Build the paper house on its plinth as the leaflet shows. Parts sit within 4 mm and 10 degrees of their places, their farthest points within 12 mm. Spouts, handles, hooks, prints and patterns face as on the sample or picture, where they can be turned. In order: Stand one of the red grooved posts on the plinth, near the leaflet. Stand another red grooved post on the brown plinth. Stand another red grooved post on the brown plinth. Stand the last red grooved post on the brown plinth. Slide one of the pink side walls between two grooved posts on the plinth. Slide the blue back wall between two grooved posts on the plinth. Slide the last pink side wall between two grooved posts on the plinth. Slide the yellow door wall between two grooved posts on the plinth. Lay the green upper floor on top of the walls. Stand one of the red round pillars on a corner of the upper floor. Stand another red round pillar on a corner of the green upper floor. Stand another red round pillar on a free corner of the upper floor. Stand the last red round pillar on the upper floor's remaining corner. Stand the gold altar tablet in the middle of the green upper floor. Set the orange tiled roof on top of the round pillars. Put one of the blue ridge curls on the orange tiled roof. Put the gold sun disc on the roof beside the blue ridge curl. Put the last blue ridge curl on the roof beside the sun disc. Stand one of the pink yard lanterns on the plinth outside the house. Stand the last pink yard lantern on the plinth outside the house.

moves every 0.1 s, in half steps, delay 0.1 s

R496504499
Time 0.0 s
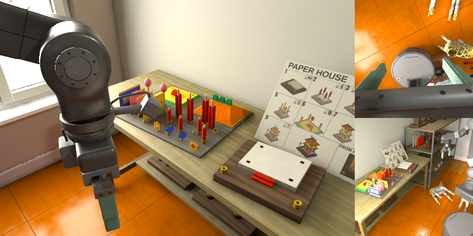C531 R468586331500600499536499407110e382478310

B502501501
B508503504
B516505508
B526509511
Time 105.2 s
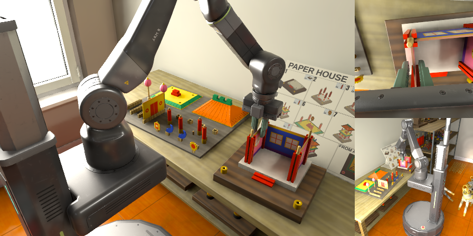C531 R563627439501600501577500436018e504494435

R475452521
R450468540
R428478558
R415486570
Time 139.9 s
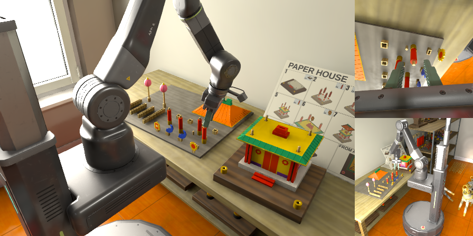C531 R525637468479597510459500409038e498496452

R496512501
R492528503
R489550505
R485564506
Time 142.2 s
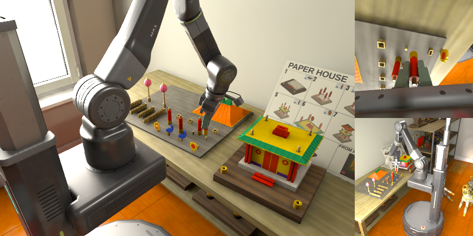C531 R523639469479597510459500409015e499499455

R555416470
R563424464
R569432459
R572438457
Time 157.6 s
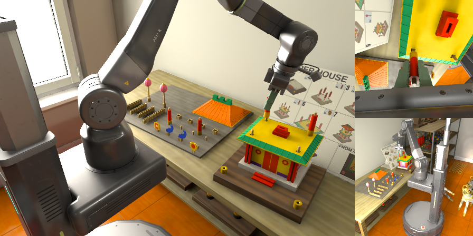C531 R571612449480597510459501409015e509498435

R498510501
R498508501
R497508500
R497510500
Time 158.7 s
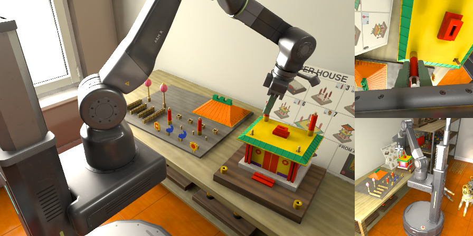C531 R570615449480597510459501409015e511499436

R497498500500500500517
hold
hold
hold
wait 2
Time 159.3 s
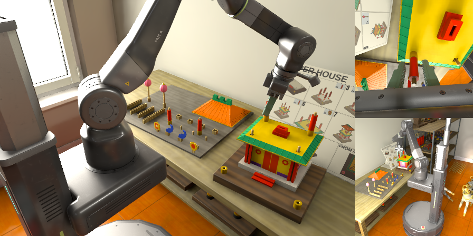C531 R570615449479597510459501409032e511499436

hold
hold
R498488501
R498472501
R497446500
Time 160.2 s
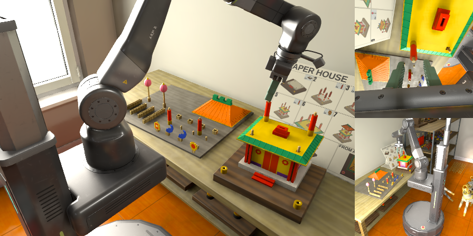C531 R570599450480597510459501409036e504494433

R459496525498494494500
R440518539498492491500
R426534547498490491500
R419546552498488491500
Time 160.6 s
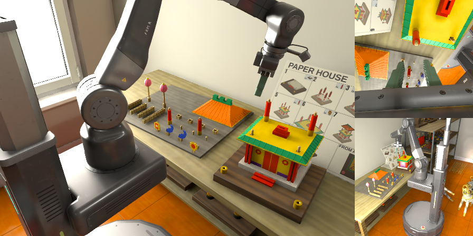C531 R559602457484598508464502407036e495490436

R421548551497490490500
R422550550497490490500
R422552550498490491500
R425556550498488491500
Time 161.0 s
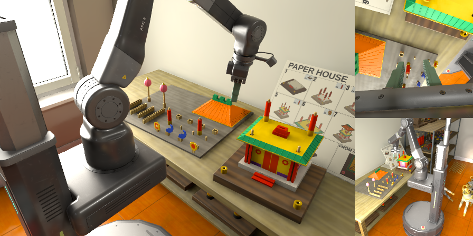C531 R543613468491599505472502404036e488488443

R427556549497488492500
R426558547497490492500
R427560546498490491500
R435560543498490491500
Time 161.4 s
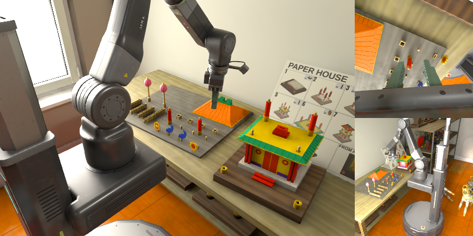C531 R527626479497600502480501402036e484490453

R444556536498492494500
R462546523
R481530511499498498500
R492514503
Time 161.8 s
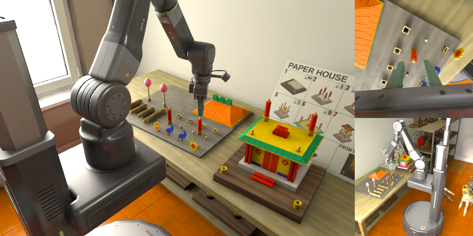C531 R519636484500600500484500401036e483494462

hold
hold
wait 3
R500500497
hold
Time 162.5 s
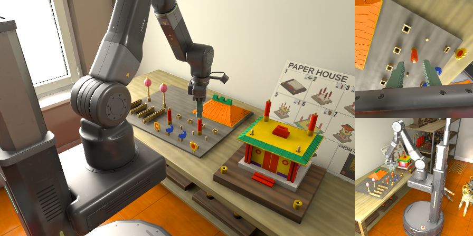C531 R519637484500600500484500401036e484495464

hold
hold
R499512498
R499530498
R499554498
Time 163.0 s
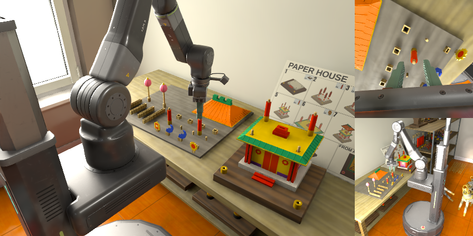C531 R519639484500600500484500401036e484496465

R499568498
R499560498
R499540498502500499500
R499518498
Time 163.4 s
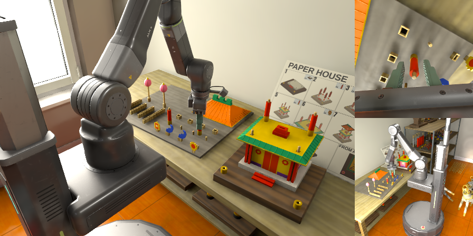C531 R519651484500600500484500401036e491504473

hold
hold
R499498498500500500475
hold
hold
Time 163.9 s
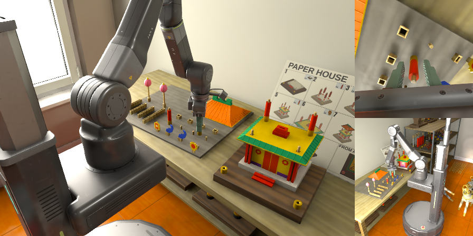C531 R519653484500600500484500401036e492506475

hold
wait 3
R500500500500500500496
hold
hold
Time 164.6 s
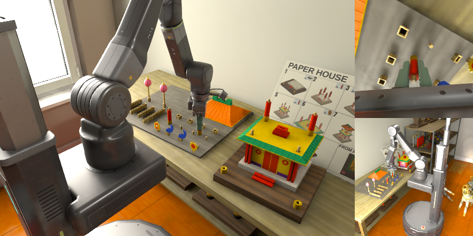C531 R519653484500600500484500401015e492506475

hold
R499486498
R500466497
R505438489
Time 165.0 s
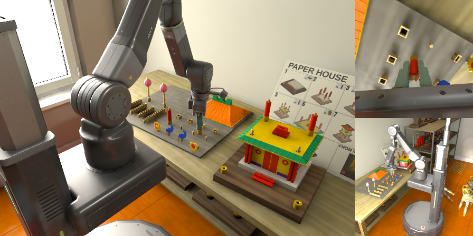C531 R519650484500600500484500401015e490504473

R515420479
R529412461
R543416446
R551424435
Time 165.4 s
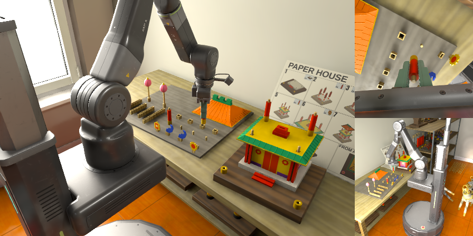C531 R523634478500600500484500401015e486495461

R557434429
R559440425
R563446424
R564450421
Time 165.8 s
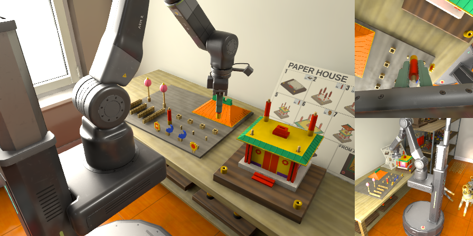C531 R536621463500600501484501401015e485488445

R564454418
R564458418
R567462419
R568466417
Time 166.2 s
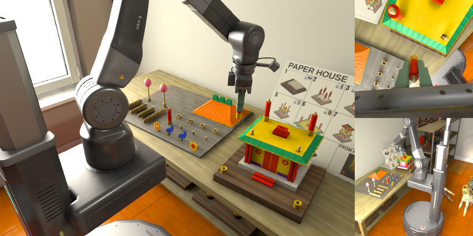C531 R550611446500600501484501401015e487485434

R567468416
R567472416
R567478416
R569484415
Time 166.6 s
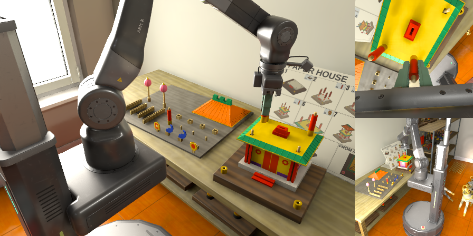C531 R566604426500600501484501401015e495487425

R569492415
R564508421
R553522431
R534528455
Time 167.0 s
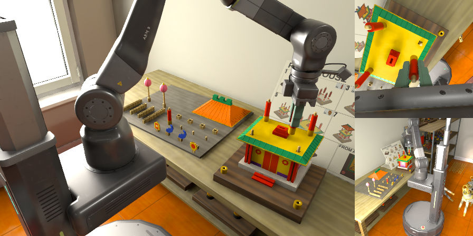C531 R580606409500600501484500401015e506493419

R515526479
R502516496
hold
R498498501
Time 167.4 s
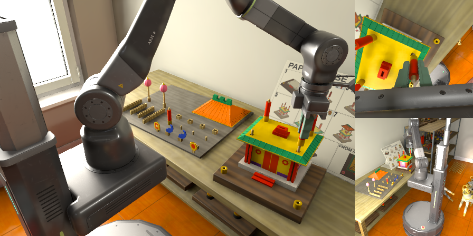C531 R582610406500600500484500401015e509495418

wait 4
R497498502
hold
hold
R497498500
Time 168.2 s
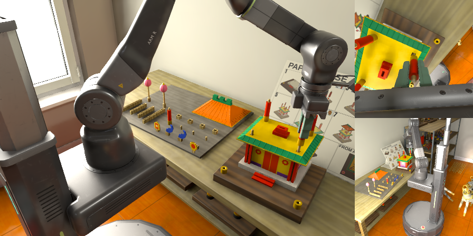C531 R582610407500600500484500401015e509495418

hold
R497500500
R496504501
R496508501
R497510500
R497510500
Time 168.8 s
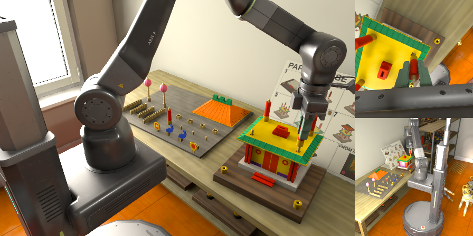C531 R582611407500600500484500401015e510496418

R497510500
R498510501
R498510501
R498510501
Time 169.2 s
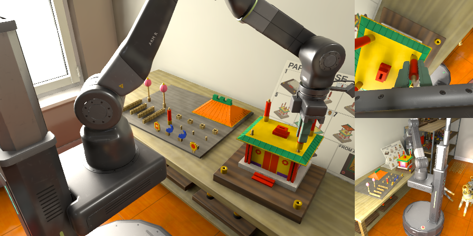C531 R582613407500600500484500401015e511496418

R497508500
R497508500
R497508500
R497508500
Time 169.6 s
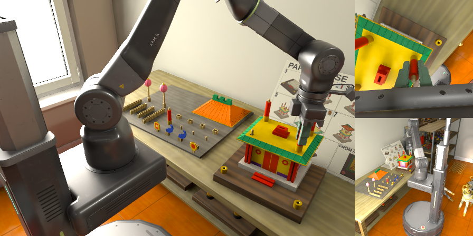C531 R582615407500600500484500401015e512497418

hold
hold
R498498501
hold
hold
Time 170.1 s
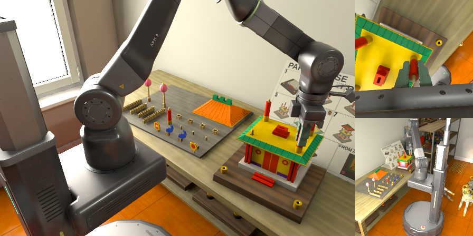C531 R582616407500600500484500401015e512498418

R497498500
R497498500500500500517
hold
hold
hold
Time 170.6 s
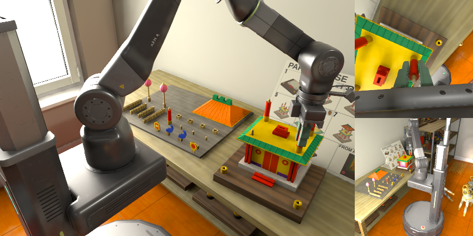C531 R582616407500600500484500401028e512498418

hold
hold
R497486500
R497470500
R497444500
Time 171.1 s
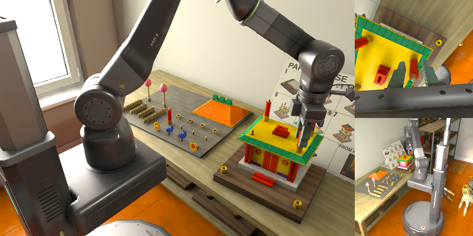C531 R582613407500600500484500401032e511497418

R496424501502500499504
R495424504
R489442508500498500500
R471468529
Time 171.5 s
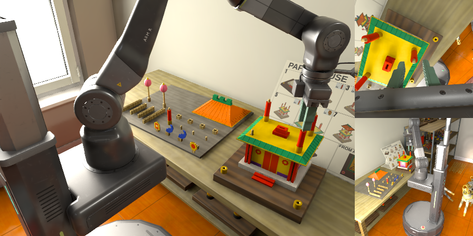C531 R582600407501600501484501401036e505492418

R452488550500496500500
R435502567500494500500
R424512576500494500500
R422518580500494500500
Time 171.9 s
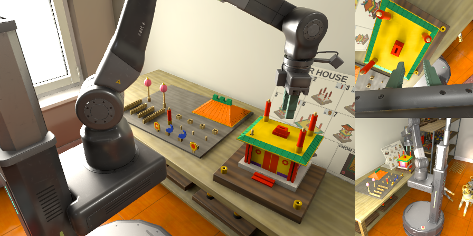C531 R571599418501600500488500401036e496488421

R422520580500494500500
R422522580500494500500
R422522580500494500500
R424524578501494502500
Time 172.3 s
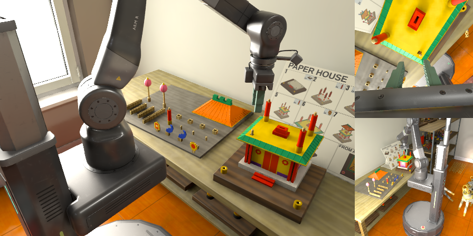C531 R555603435501600500492500400036e486484427

R424524578503494500500
R422526577502494499500
R422528577500494500500
R424528578501494502500
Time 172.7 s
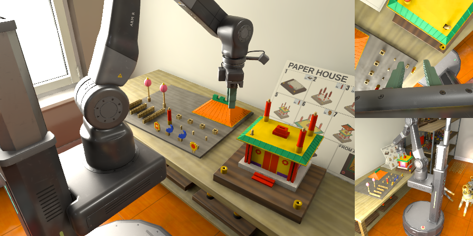C531 R538609452501600500496500400036e479482433

R425530577501494502500
R425530577501494502500
R425532577501494502500
R425532577501494502500
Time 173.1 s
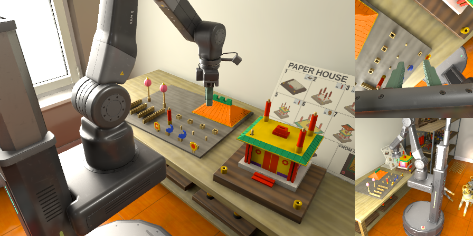C531 R523616469500600500501500400036e475483441

R425534577502494499500
R427536576502494499500
R428536578501494502500
R428538578501494502500
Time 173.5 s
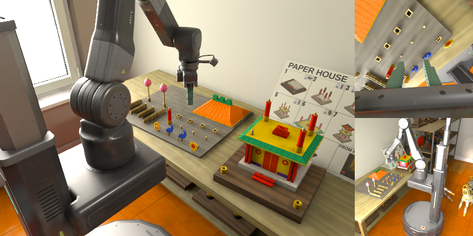C531 R505624487501600500506500400036e469486455

R428540575501494502500
R434542569
R443542561501496502500
R460536544
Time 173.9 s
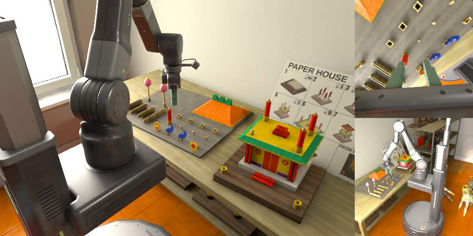C531 R492632500500600500509500400036e465491465

R478528524
R492514509
R498504501
hold
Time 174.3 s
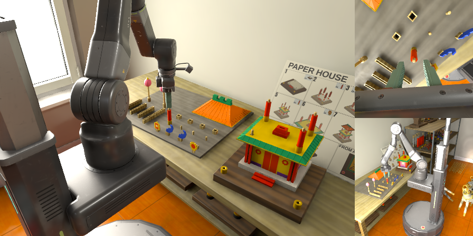C531 R488637505500600500510500400036e463495473

hold
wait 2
R502498496
hold
hold
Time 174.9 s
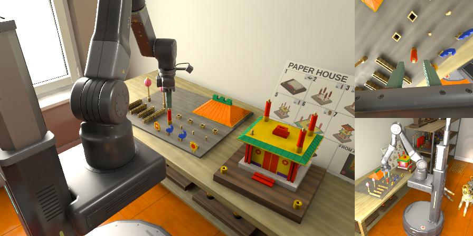C531 R488637505500600500510500400036e463495473

hold
R502514499
R502532499
R500554500500498500500
R499568498
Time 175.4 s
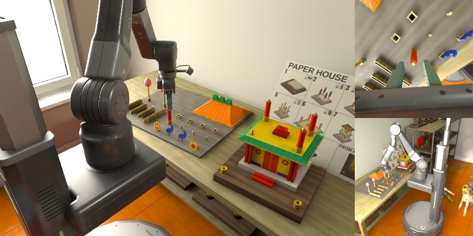C531 R488641505500600500510500400036e465499479

R499560498
R499540498
R500520497502500499500
R500506497
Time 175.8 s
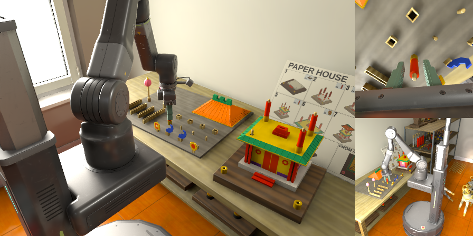C531 R488653505500600500511500401036e467506487

hold
R499498498500500500475
hold
hold
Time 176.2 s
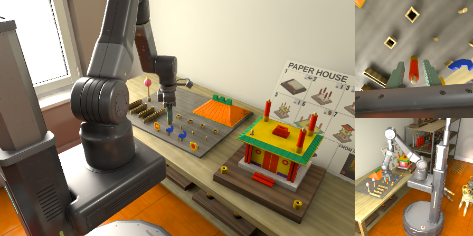C531 R488653505500600500511500401033e467506487

hold
hold
hold
R500498497500500500496
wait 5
R500484500
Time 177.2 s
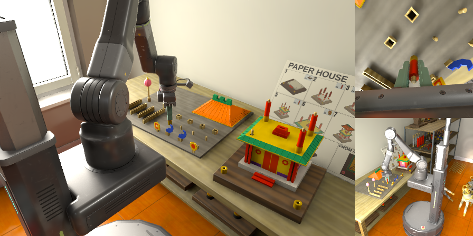C531 R488653505500600500511500401015e467506487

R500468497
R507454490
R518446477
R535440457
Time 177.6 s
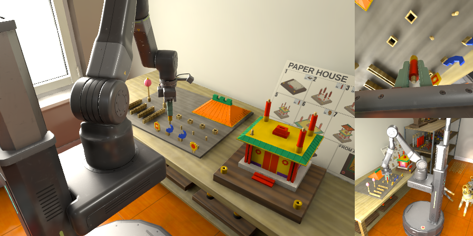C531 R489646504500600500511500401015e466502482

R551438440
R559440429
R562442425
R563444424
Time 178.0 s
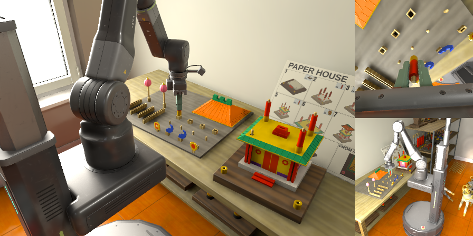C531 R500633491500600501511501401015e470492467

R566446424
R568450423
R566452421
R566454421
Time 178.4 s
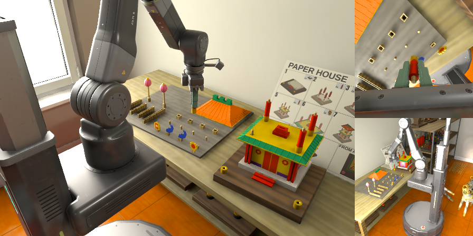C531 R516621473500600501511501401015e474484446

R569456422
R571458421
R571460421
R571462421
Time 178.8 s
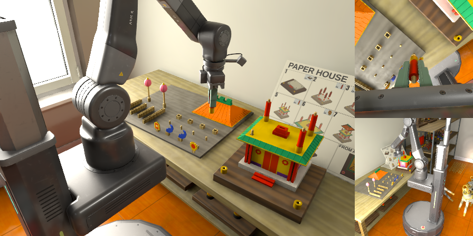C531 R531612456500600501511501401015e476482435

R571466421
R572470420
R573478417
R569492422
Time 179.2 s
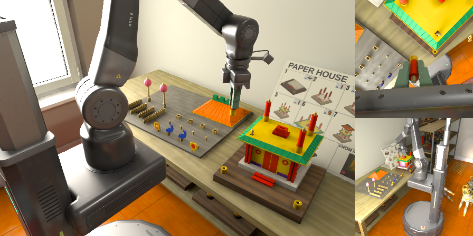C531 R546605439500600501511501401015e481482428

R561508431
R541520455
R519526479
R504518495
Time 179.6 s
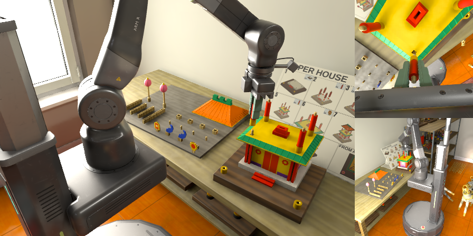C531 R555608429500600500511500401015e488484426

hold
hold
R498498501
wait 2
R497498502
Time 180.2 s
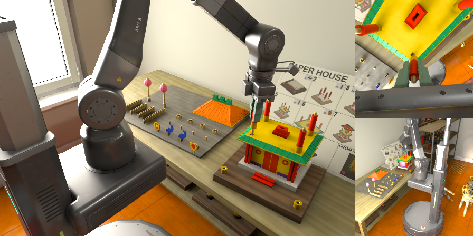C531 R555610429500600500511500401015e490485426

hold
hold
hold
R498502501
R497506502502500499500
